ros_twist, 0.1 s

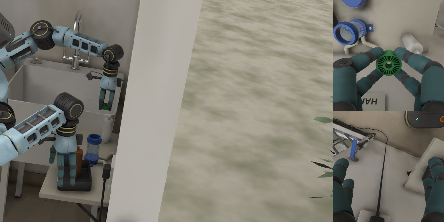R 243 -403 1046, 0 0 -100, 0 100 0, 112, tips 19 -66 131, 19 66 131, -19 66 131, -19 -66 131. L 523 45 1052, 0 -1 -100, 40 92 -1, 15, tips 19 16 130, 19 -15 131, -19 -15 130, -19 16 130. Base. Camera -143 -1748 1913, 43 81 -40, 90 -39 17

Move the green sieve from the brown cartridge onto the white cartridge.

right_twist: {linear: {x: 0.000, y: 0.000, z: 0.000}, angular: {x: 0.00, y: 0.00, z: 0.00}}
right_gripper: {position: 0.112}
right_thumb: {thumb_x: 0.000, thumb_y: 0.000, thumb_z: 0.000}
right_index: {index_x: 0.000, index_y: 0.000, index_z: 0.000}
right_middle: {middle_x: 0.000, middle_y: 0.000, middle_z: 0.000}
right_ring: {ring_x: 0.000, ring_y: 0.000, ring_z: 0.000}
left_twist: {linear: {x: 0.104, y: 0.134, z: 0.014}, angular: {x: 0.00, y: 0.00, z: 0.00}}
left_gripper: {position: 0.000}
left_thumb: {thumb_x: 0.000, thumb_y: 0.000, thumb_z: 0.000}
left_index: {index_x: 0.000, index_y: 0.000, index_z: 0.000}
left_middle: {middle_x: 0.000, middle_y: 0.000, middle_z: 0.000}
left_ring: {ring_x: 0.000, ring_y: 0.000, ring_z: 0.000}
cmd_vel: {linear: {x: 0.000, y: 0.000}, angular: {z: 0.00}}
